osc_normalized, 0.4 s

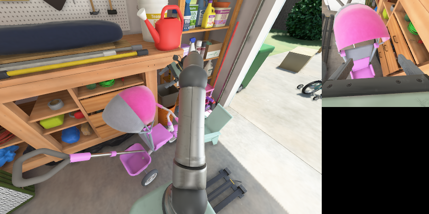R 624 -211 1105, 28 73 -62, 94 -10 31, 110. Camera 7 113 1507, 66 -32 -68, -44 -90 0

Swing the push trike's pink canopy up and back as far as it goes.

done
